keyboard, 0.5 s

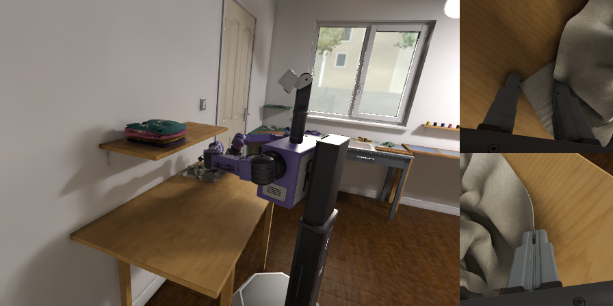R 37 576 1604, -25 93 27, 91 13 40, 2. L -70 624 1440, -9 100 1, -4 -1 100, 37. Base. Camera 638, 2 29 96, 100 -7 0

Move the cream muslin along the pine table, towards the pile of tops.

R> x2 L> a1 w5 x8
